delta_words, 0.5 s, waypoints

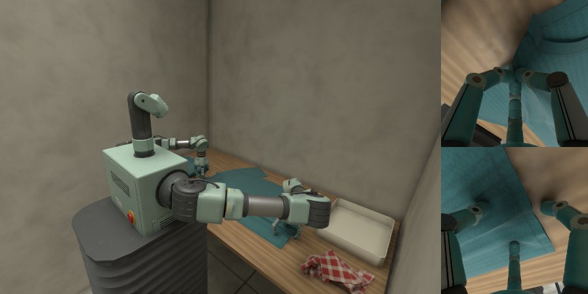R 322 716 773, 0 100 1, -25 1 -97, 77, tips 0 -46 146, 41 24 147, -39 23 146. L -112 664 1194, 0 100 0, 71 0 71, 0, tips 0 9 144, 5 -3 141, -5 -2 141. Base. Camera 1531, 1 36 93, 100 -2 0

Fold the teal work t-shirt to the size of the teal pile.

R down 4 near 1 tipaway 0 close 51t500521497i476486495m524487496 L right 0 open 17t500480487i478513482m522512482 B500500500
